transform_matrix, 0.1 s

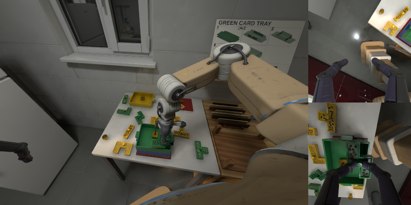R 322 -198 966, 1 3 -100, -86 51 1, 9, tips 0 -13 145, 0 12 146. L 341 265 1165, 0 0 -100, 0 -100 0, 59, tips 0 38 146, 0 -38 146. Base. Head -26 43. Camera 92 -36 1477, 66 -32 -68, -44 -90 0
right matrix: -0.515 -0.857 0.006 0.322 -0.857 0.514 0.031 -0.198 -0.030 0.011 -0.999 0.966; gripper: 0.009; thumb: 0.000 -0.013 0.145; index: 0.000 0.012 0.146
left matrix: 1.000 0.000 -0.003 0.341 0.000 -1.000 0.003 0.265 -0.003 -0.003 -1.000 1.165; gripper: 0.059; thumb: 0.000 0.038 0.146; index: 0.000 -0.038 0.146
base: 0.000 0.000 0.000
head: -0.450 0.750

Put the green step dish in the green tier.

right matrix: -0.540 -0.842 0.013 0.354 -0.841 0.540 0.018 -0.162 -0.022 -0.001 -1.000 0.959; gripper: 0.000; thumb: 0.000 0.001 0.139; index: 0.000 -0.009 0.136
left matrix: 1.000 0.000 -0.003 0.340 0.000 -1.000 0.001 0.265 -0.003 -0.001 -1.000 1.165; gripper: 0.060; thumb: 0.000 0.039 0.146; index: 0.000 -0.038 0.147
